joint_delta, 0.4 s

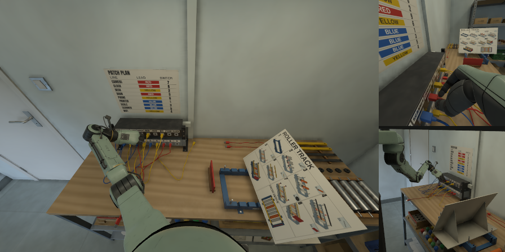R joints -44 49 58 -53 -109 135, 704 326 164, 59 -6 -80, -10 -99 0, 1, tips 19 42 148, 21 71 150, 8 53 86, -14 48 78. Torso joints 644. Base. Head 0 41. Camera 115 1 782, 75 0 -66, 0 -100 0

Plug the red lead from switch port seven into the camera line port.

R497465591458488391509t500495501i499504500m500500502r500500501 B500500500
